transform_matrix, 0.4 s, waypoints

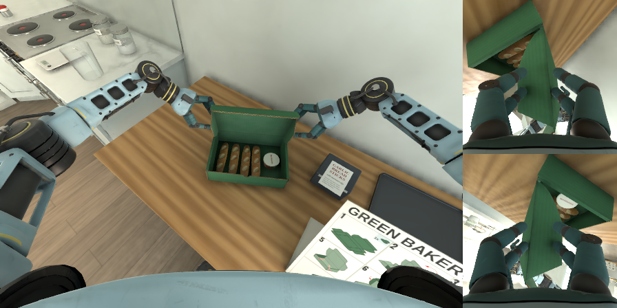R 545 -216 185, 13 72 -68, -91 -18 -37, 37, tips 18 -26 131, 19 27 131, -19 30 131, -19 -27 131. L 581 75 183, -4 -73 -69, 84 -40 36, 38, tips 19 27 131, 19 -27 131, -19 -30 131, -19 27 132. Base. Head 0 56. Camera 127 -1 643, 56 0 -83, 0 -100 0
right matrix: 0.390 -0.911 0.135 0.545 -0.672 -0.182 0.718 -0.216 -0.630 -0.371 -0.683 0.185; gripper: 0.037; thumb: 0.018 -0.026 0.131; index: 0.019 0.027 0.131; middle: -0.019 0.030 0.131; ring: -0.019 -0.027 0.131
left matrix: 0.535 0.843 -0.044 0.581 0.562 -0.395 -0.727 0.075 -0.631 0.364 -0.685 0.183; gripper: 0.038; thumb: 0.019 0.027 0.131; index: 0.019 -0.027 0.131; middle: -0.019 -0.030 0.131; ring: -0.019 0.027 0.132
base: 0.000 0.000 0.000
head: 0.002 0.977

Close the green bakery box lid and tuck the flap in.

right matrix: 0.614 -0.693 0.379 0.504 -0.685 -0.230 0.691 -0.211 -0.391 -0.684 -0.616 0.154; thumb: 0.018 -0.027 0.131; middle: -0.019 0.025 0.131; ring: -0.019 -0.026 0.131
left matrix: 0.755 0.624 0.200 0.540 0.525 -0.392 -0.756 0.081 -0.393 0.675 -0.624 0.153; index: 0.019 -0.026 0.131; middle: -0.019 -0.024 0.131; ring: -0.019 0.026 0.131
head: 0.014 0.978
